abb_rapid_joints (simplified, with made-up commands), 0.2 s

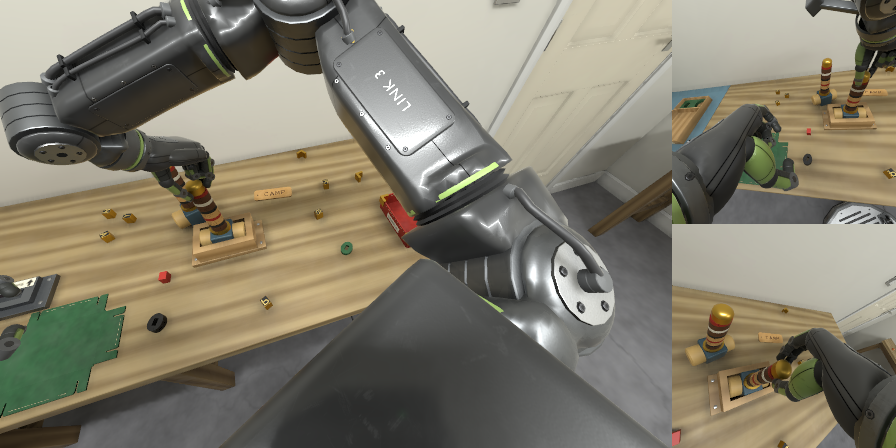R joints 116 6 -117 84 93 -98 134, 514 -71 202, 0 -1 -100, 42 -91 1, 26, tips 13 26 125, 24 67 125, 6 67 125, -10 43 56, -22 42 51. L joints 93 72 -77 136 75 -66 76, 402 175 236, 0 -39 -92, -100 1 -1, 29, tips 16 -16 107, 16 -77 108, 6 -44 74, -10 -40 66, -21 -39 59. Torso joints 388. Base. Head -41 53. Camera 77 -47 548, 45 -40 -80, -66 -75 0
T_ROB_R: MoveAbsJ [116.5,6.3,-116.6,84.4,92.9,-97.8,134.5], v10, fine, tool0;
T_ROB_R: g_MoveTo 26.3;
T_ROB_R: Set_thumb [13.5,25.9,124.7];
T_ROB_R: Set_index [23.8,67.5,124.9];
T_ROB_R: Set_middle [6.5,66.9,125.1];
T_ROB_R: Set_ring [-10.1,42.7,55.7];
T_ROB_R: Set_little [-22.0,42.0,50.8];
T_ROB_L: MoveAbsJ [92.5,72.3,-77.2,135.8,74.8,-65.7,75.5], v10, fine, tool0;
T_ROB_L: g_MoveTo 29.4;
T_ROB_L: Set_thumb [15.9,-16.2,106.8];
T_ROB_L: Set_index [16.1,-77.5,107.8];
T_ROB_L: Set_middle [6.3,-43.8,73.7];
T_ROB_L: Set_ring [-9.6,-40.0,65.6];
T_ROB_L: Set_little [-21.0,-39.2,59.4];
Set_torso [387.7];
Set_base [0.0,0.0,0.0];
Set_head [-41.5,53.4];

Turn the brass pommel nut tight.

T_ROB_R: MoveAbsJ [116.3,6.2,-116.5,84.2,93.0,-97.9,134.4], v10, fine, tool0;
T_ROB_R: g_MoveTo 33.6;
T_ROB_R: Set_thumb [13.5,21.9,124.2];
T_ROB_R: Set_index [23.8,72.5,124.9];
T_ROB_R: Set_middle [6.5,71.9,125.1];
T_ROB_R: Set_ring [-10.6,42.2,56.5];
T_ROB_R: Set_little [-21.3,41.2,51.4];
T_ROB_L: g_MoveTo 29.5;
T_ROB_L: Set_thumb [15.1,-16.1,107.4];
T_ROB_L: Set_index [16.2,-78.2,107.7];
T_ROB_L: Set_middle [6.4,-43.8,73.8];
T_ROB_L: Set_ring [-10.4,-39.8,66.2];
T_ROB_L: Set_little [-20.7,-39.1,59.5];
Set_base [0.0,0.1,0.0];
